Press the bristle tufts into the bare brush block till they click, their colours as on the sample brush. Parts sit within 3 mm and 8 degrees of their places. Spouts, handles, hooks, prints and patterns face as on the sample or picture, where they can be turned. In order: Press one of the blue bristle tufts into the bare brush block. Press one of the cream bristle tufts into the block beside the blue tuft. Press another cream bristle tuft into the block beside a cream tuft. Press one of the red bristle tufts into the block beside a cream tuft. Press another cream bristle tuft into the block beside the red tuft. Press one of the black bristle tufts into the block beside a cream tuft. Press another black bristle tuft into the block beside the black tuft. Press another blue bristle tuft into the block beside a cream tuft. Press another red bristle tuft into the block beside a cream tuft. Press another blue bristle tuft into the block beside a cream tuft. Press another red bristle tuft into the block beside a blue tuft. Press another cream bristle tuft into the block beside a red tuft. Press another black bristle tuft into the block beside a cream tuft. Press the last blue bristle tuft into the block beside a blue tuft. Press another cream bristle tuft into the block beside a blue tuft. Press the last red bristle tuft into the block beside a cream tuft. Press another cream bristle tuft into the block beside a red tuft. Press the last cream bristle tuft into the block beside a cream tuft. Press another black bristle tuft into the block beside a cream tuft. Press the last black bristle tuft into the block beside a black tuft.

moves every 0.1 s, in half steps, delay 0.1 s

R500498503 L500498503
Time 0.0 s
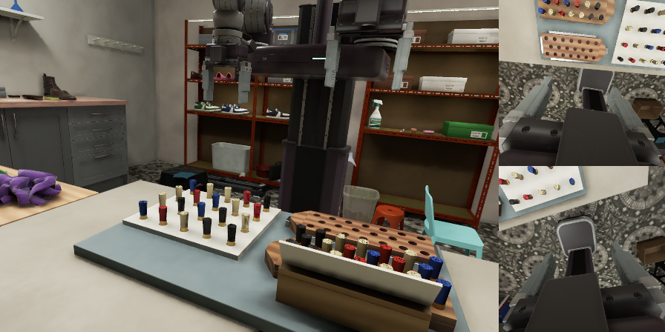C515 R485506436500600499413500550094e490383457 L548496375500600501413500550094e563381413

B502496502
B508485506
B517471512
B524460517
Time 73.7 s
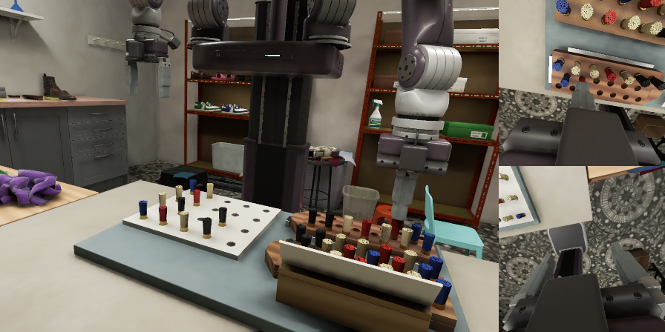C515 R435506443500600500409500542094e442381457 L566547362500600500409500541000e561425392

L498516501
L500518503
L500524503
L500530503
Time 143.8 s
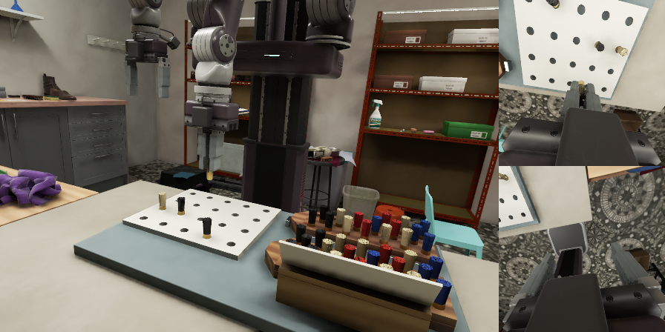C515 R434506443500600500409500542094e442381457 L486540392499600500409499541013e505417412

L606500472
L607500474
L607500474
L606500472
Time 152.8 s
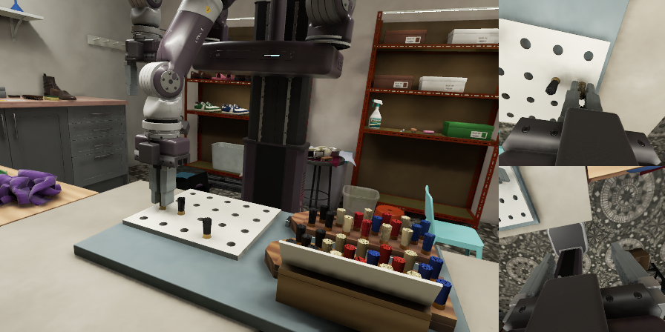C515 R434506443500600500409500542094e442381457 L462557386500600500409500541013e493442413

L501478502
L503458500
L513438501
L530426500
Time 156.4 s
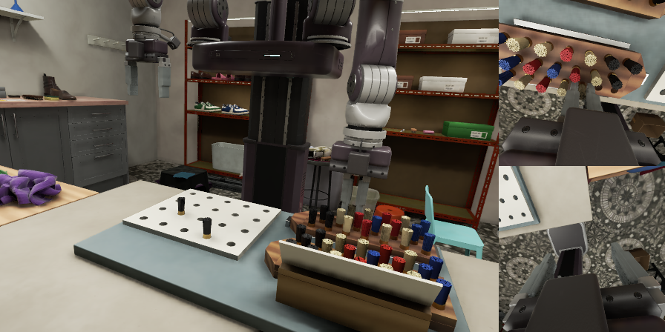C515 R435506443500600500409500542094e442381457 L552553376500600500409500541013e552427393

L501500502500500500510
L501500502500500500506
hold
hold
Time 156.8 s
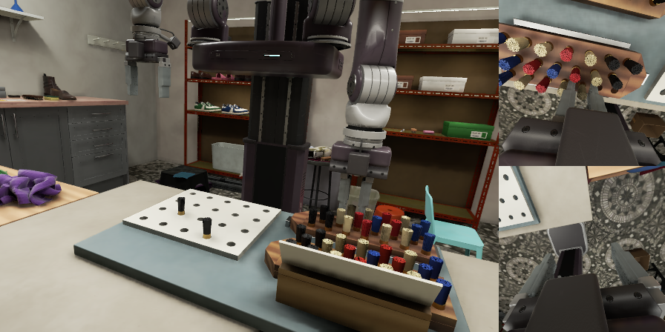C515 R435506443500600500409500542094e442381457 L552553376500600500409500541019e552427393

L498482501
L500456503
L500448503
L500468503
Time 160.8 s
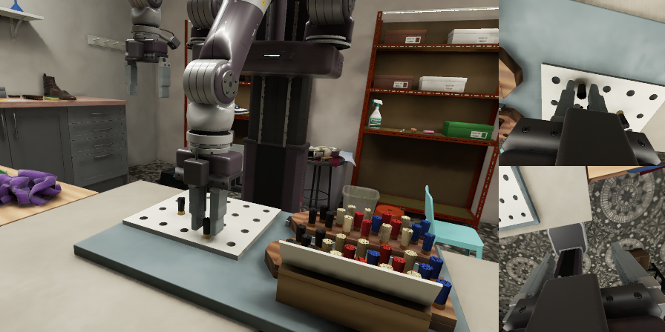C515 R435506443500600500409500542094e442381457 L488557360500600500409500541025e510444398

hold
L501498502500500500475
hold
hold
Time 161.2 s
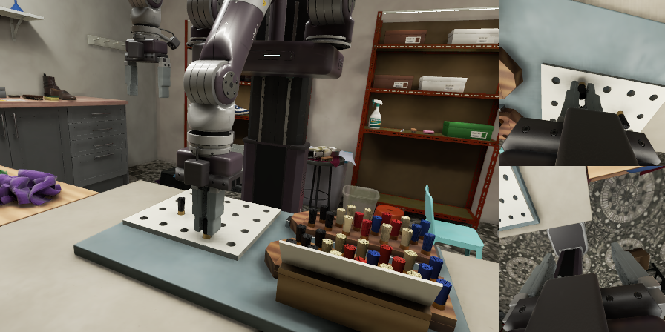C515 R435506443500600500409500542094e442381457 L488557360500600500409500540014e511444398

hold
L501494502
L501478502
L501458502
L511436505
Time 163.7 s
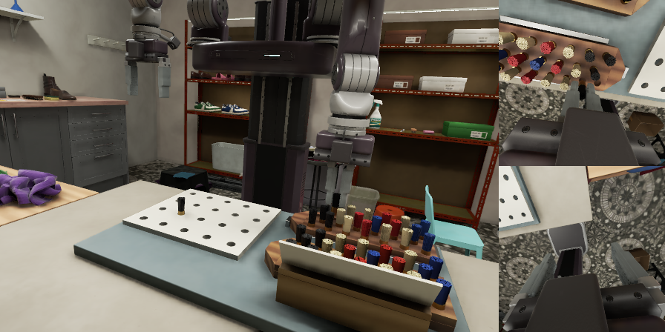C515 R435506443500600500409500542094e442381457 L545549379500600500409500540013e546423395

L500506503
L501512502
L501514502
L500514503
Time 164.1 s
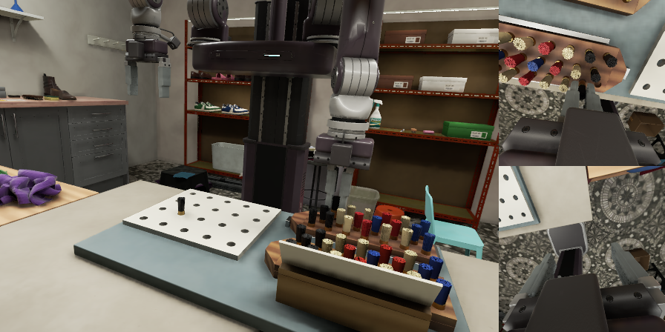C515 R435506443500600500409500542094e442381457 L546551379500600500409500541013e546424394

L498512501
L498508501
L501504502
L501500502
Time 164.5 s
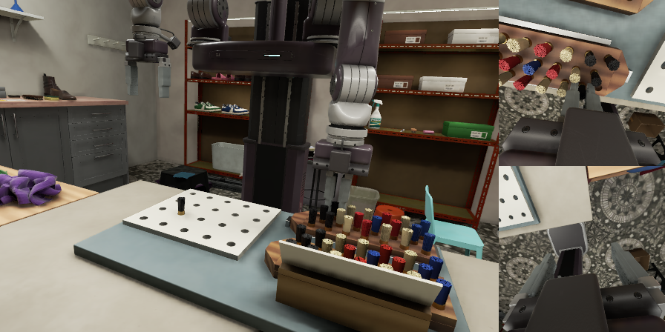C515 R435506443500600500409500542094e442381457 L545553379500600500409500540013e546427394

hold
hold
L500500503500500500510
L500500503500500500506
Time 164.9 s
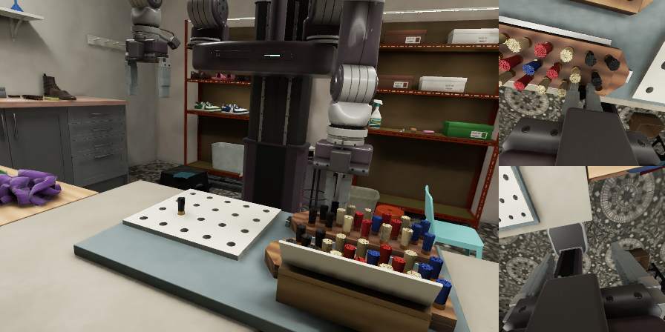C515 R435506443500600500409500542094e442381457 L545553379500600500409500541013e546427394

hold
hold
L501482502
L501454502
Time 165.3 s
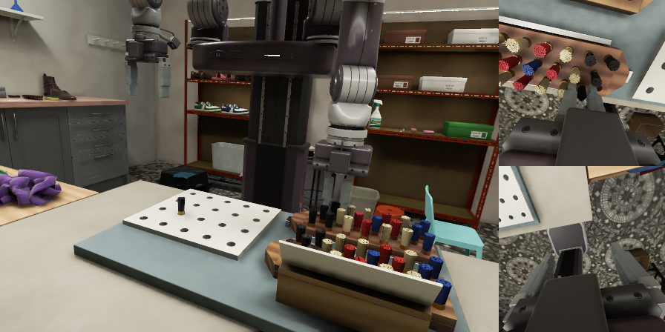C515 R435506443500600500409500542094e442381457 L545553379500600500409500540019e546427394

L500448503
L498468504
L500490503500500500481
L500498500
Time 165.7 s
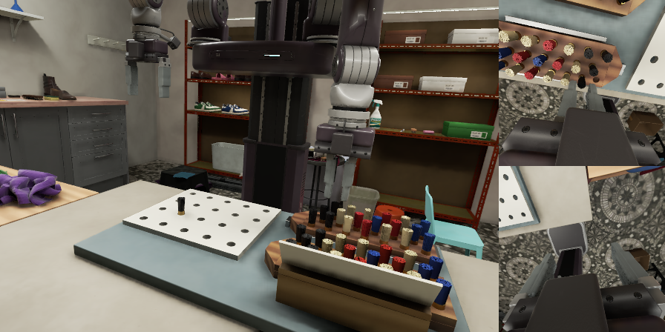C515 R435506443500600500409500542094e442381457 L545546379500600500409500540019e546420395

L500502500
L498506501
L500508503
L501512502
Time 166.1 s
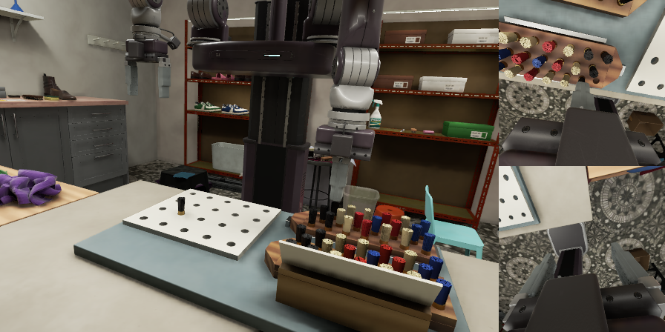C515 R435506443500600500409500542094e442381457 L545547379500600500409500540000e546420395

L501516502
L500518503
L500522503
L500528503
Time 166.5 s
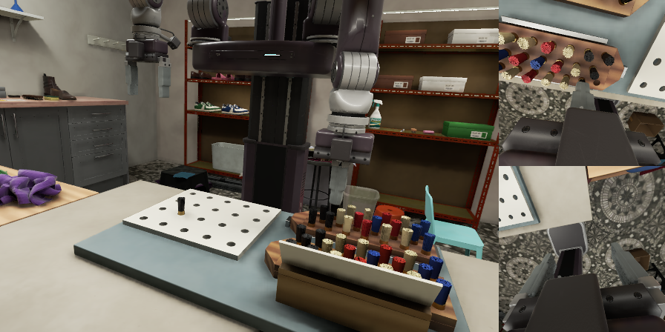C515 R435506444500600499409500542094e442381457 L545548379500600500409500541000e546422395

L501530502
L501530502
hold
hold
L500500503
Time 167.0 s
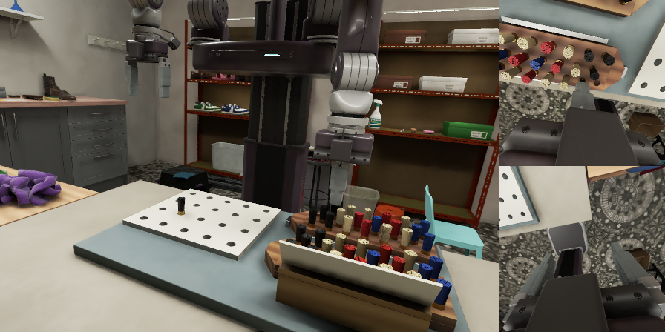C515 R434506444500600499409500542094e442381457 L545548379500600500409500541000e546423394

L498476504
L490466500
L476470505
L452480508
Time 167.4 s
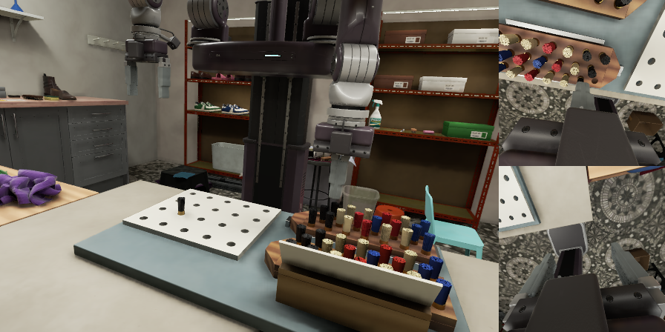C515 R435506443500600500409500542094e442381457 L544544378500600500409500540000e545419396

L428486506500500500525
L408494503
L399498504
L395500505
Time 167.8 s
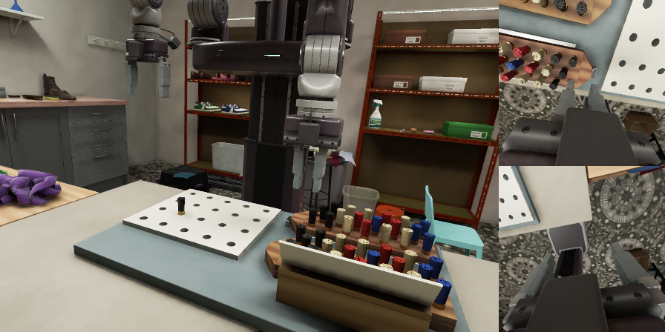C515 R435506443500600500409500542094e442381457 L528542379501600500409500541025e535417398

L395498505
L396498507
L395496505
L396498507
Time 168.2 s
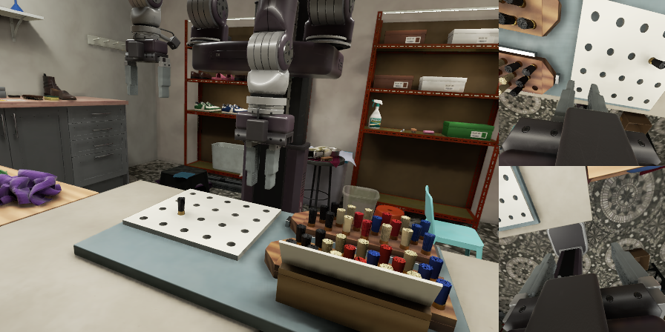C515 R435506443500600500409500542094e442381457 L507542380501600500409501540025e520419402

L395498505
L395502505
L399506504
L414518504
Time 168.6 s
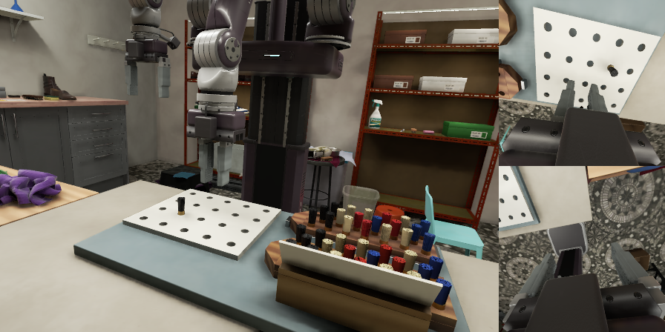C515 R434506443500600500409500542094e442381457 L485543381501600500409501540025e507422406

L431532504
L457546502
L478550501
L493546500
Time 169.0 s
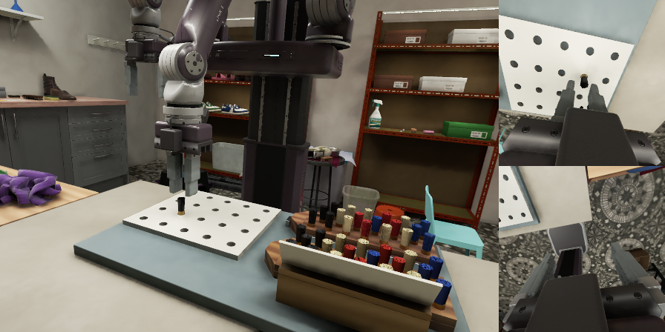C515 R434506443500600500409500542094e442381457 L473550381501600500409501540025e499432409

L500534500
L502518499
hold
L501500502
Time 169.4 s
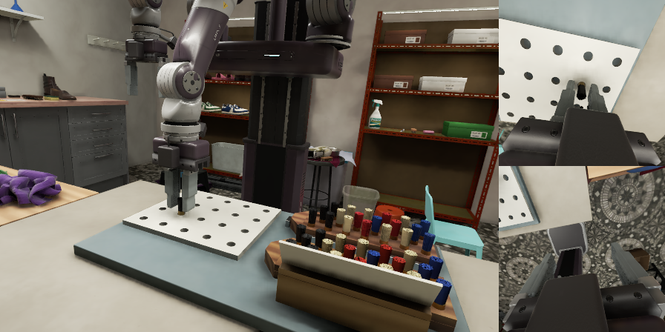C515 R434506443500600500409500542094e442381457 L472557381501600500409501541025e498440409

hold
hold
hold
L503498500500500500475
hold
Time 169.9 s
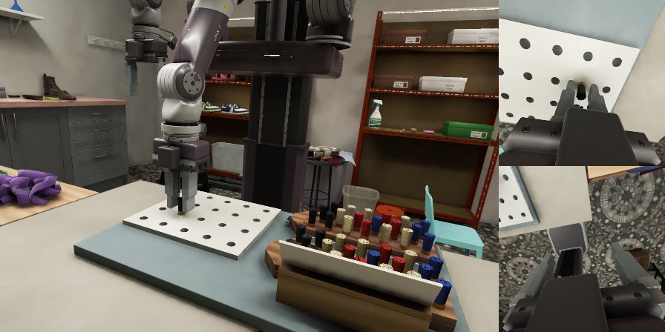C515 R434506443500600500409500542094e442381457 L472557381500600500409500540025e498440409

hold
hold
L501488502
L501468502
L508446501
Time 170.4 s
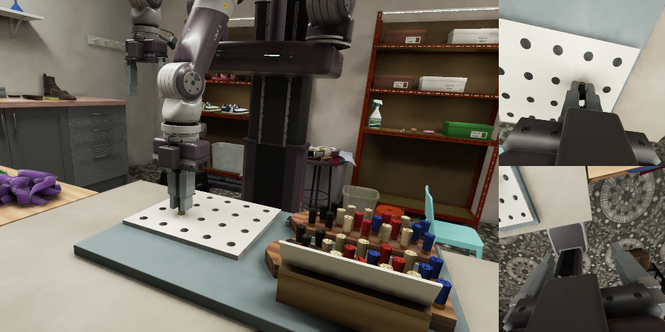C515 R434506443500600500409500542094e442381457 L472556381501600500409500540013e498439409

L518428501
L542430504
L571446502
L598472502
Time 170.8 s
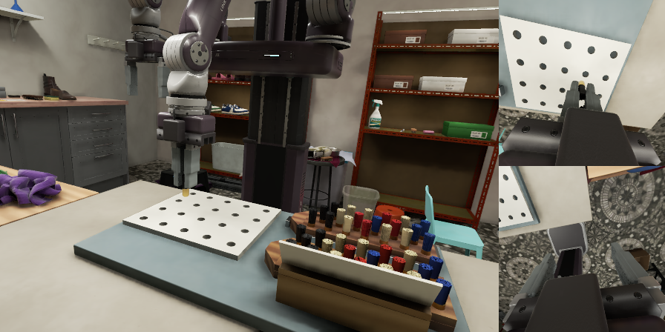C515 R434506443500600500409500542094e442381457 L476543381500600499409500541013e501426409

L611488503
L617498504
L617500504
L617500504
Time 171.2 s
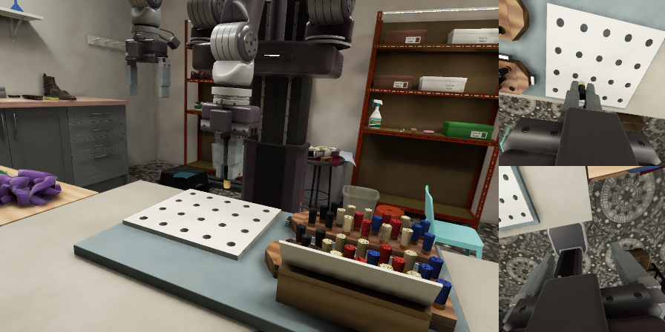C515 R435506443500600500409500542094e442381457 L497540381500600500409500540013e512418405

L617500504
L618502503
L618504503
L604514503
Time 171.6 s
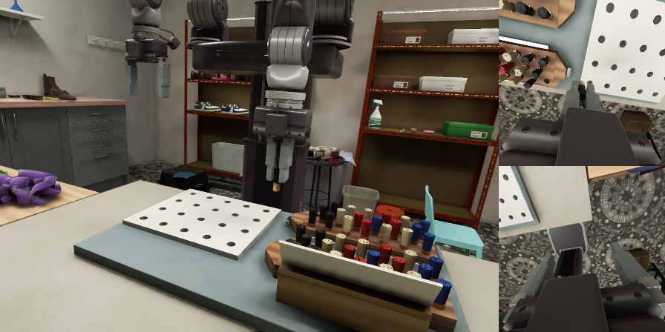C515 R435506443500600500409500542094e442381457 L520540382499600500409499541013e527415401

L581526503
L554536503
L528538502
L511532502
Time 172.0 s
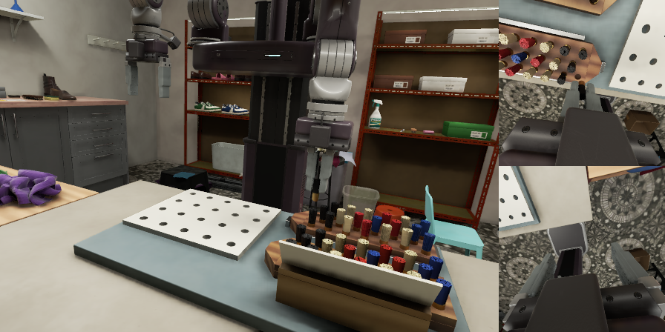C515 R435506443500600500409500542094e442381457 L537544382500600500409500540013e539418397

hold
hold
L500498503
hold
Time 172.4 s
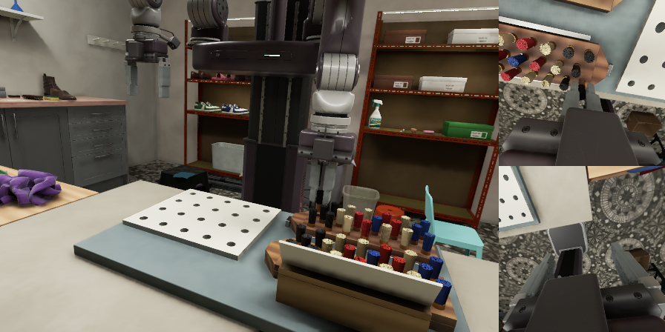C515 R435506443500600500409500542094e442381457 L538549382500600500409500541013e540422396

L500502503
L501508502
L501512502
L501514502
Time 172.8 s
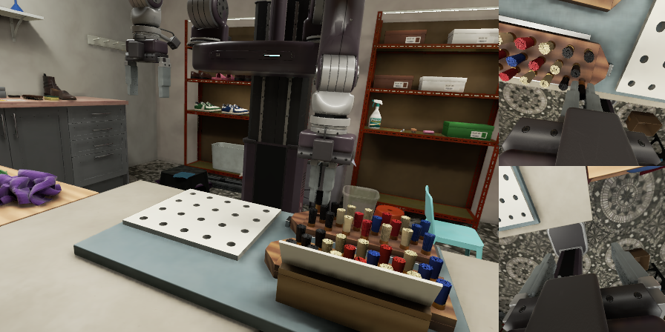C515 R435506443500600500409500542094e442381457 L538550382500600500409500541013e540423395

L500514503
L500514503
hold
L501504502
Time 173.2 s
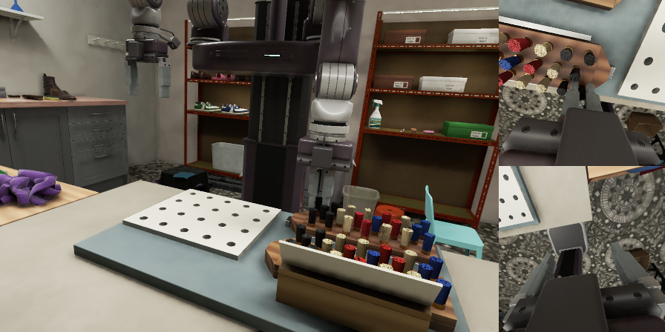C515 R435506443500600500409500542094e442381457 L538553382500600500409500541013e540426395

hold
hold
L501498502
hold
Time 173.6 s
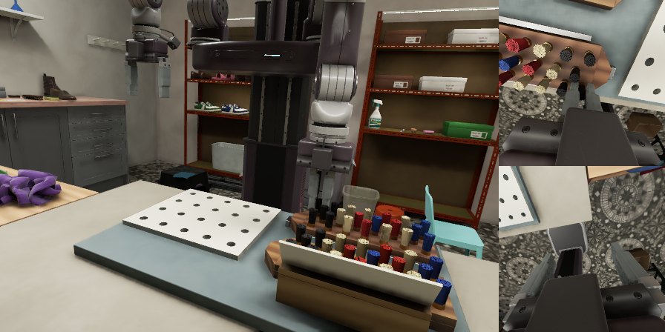C515 R435506443500600500409500542094e442381457 L538553382500600500409500541013e540427395

hold
hold
L500498503500500500510
L501498502500500500506
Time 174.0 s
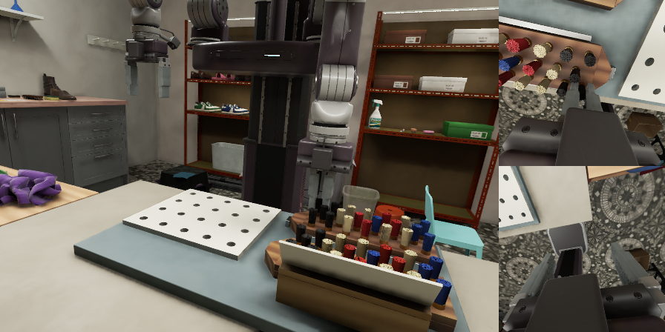C515 R435506443500600500409500542094e442381457 L538553382500600500409500541014e540426395

hold
L501476502
L500450503
L500452503
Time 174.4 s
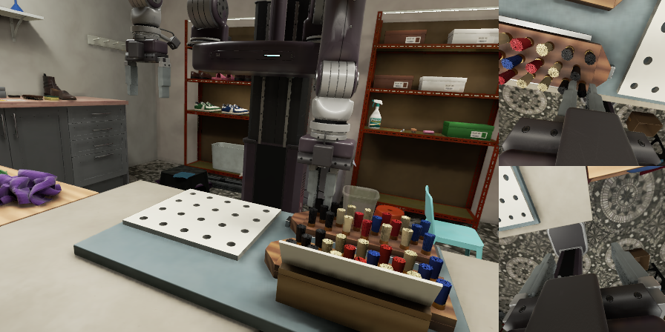C515 R435506443500600500409500542094e442381457 L539550382500600500409500541019e540425395

L500476503500500500481
hold
L500502500
L501504502
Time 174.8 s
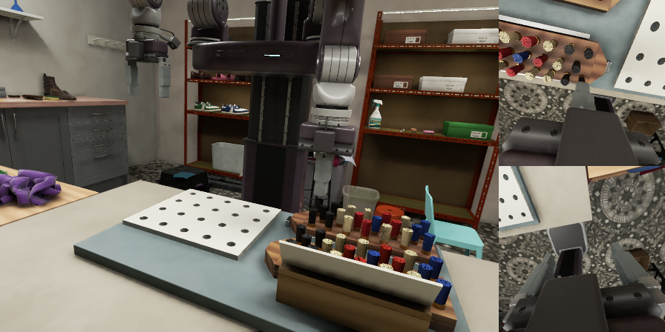C515 R435506443500600500409500542094e442381457 L538546382500600500409500541000e540419396

L501506502
L500510503
L500514503
L500516503
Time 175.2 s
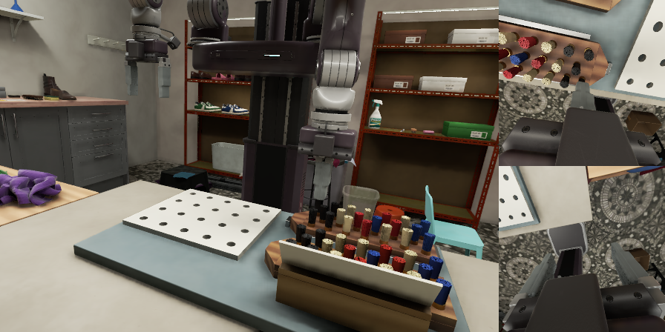C515 R435506443500600500409500542094e442381457 L538548382500600500409500541000e540421396

L501516502
L501524502
L501528502
L501530502
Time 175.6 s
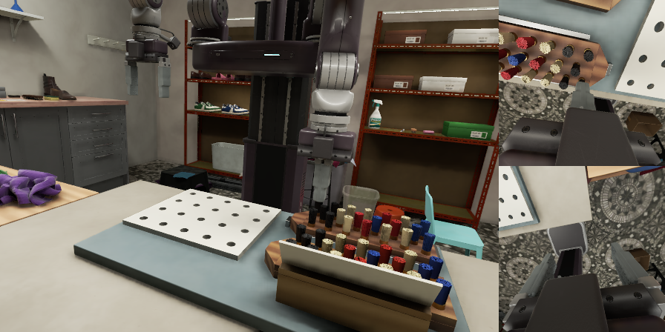C515 R434506444500600499409500542094e442381457 L538548382500600500409500540000e540422396

hold
hold
L501504502
L502476503
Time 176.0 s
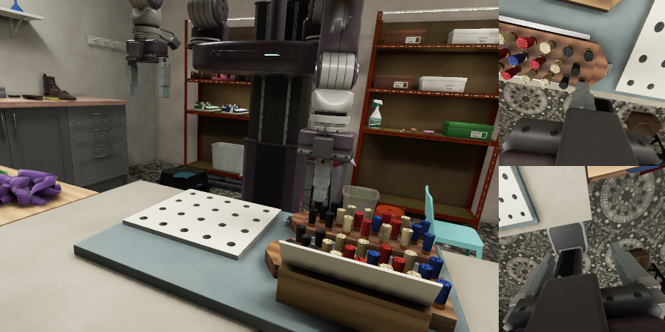C515 R434506444500600499409500542094e442381457 L538548382500600500409500540000e540422395

L502436503
L503402508498500501540
L505390516498500501540
L507392522500500500540
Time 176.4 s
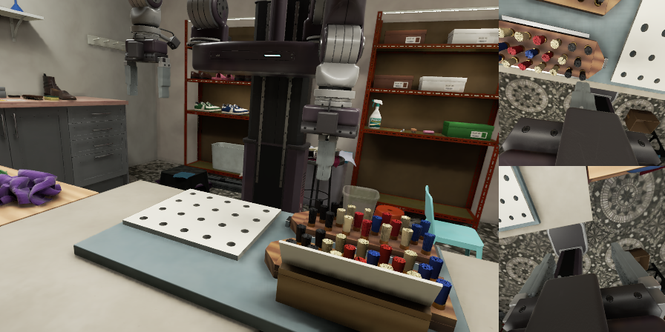C515 R435506443500600500409500542094e442381457 L539535382500600500409500540015e541411399

L510400527502500499540
L514414529502500499540
L513438528502500499525
L509462523
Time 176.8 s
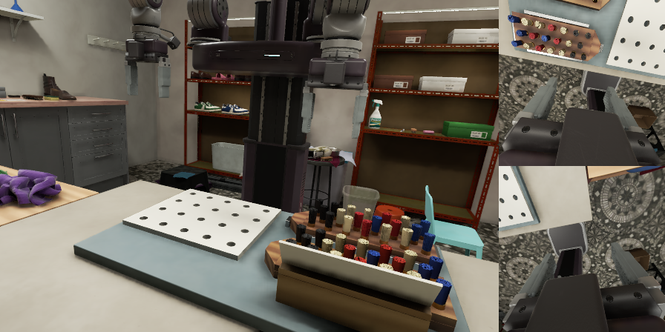C515 R435506443500600500409500542094e442381457 L541515387500600499409500540092e543393410

L505482514
hold
hold
hold
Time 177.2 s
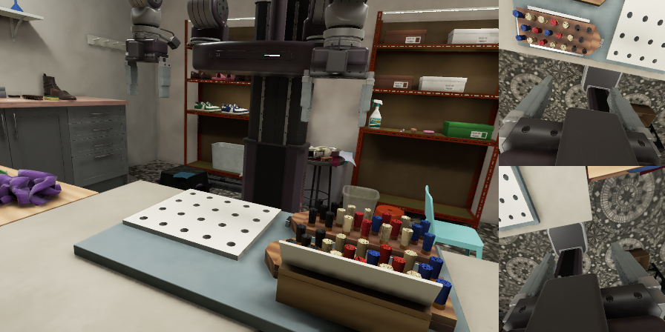C515 R435506443500600500409500542094e442381457 L542512389500600500409500540094e544389414

hold
hold
hold
hold
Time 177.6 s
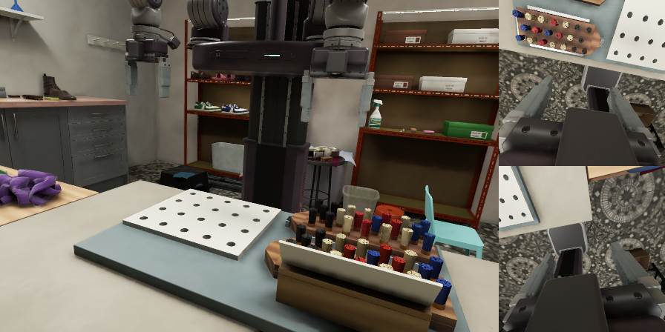C515 R435506443500600500409500542094e442381457 L542512389500600500409500541094e544389414

hold
hold
hold
hold
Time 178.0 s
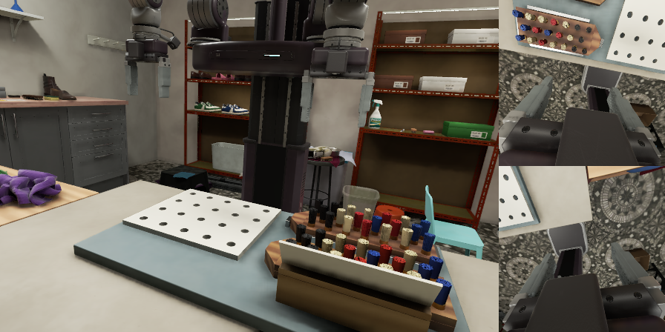C515 R435506443500600500409500542094e442381457 L542512389500600500409500541094e544389414

done
